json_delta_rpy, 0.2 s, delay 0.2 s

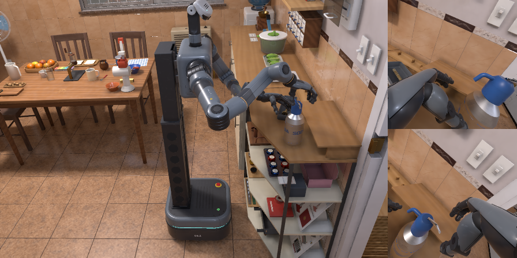R 560 -248 284, 14 3 -99, 97 22 14, 63, tips 17 7 124, 27 86 125, 6 86 125, -16 86 121. L 517 -97 149, 50 -71 -49, -82 -58 0, 91, tips 17 6 124, 29 -101 125, 6 -102 125, -17 -101 121. Base. Camera 183 -1582 1036, -9 82 -56, 100 7 -6

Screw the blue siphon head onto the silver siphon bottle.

{"right": {"position": {"x": 0.1, "y": -12.9, "z": 0.9}, "rotation": {"roll": 0.5, "pitch": -1.5, "yaw": 0.1}}, "left": {"position": {"x": -0.6, "y": 11.4, "z": 3.0}, "grip": 0.94}}
